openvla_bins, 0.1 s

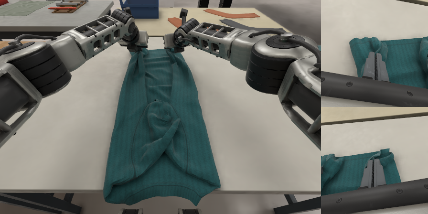R 50 -283 664, -21 -20 96, 97 -19 17, 2. L -96 -267 656, 10 -3 99, 99 11 -10, 3. Base. Head 0 48. Camera 1153, 0 -67 -74

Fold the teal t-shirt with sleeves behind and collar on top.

123 130 129 129 127 126 0 128 128 128 128 128 128 7 128 128 128 128 128
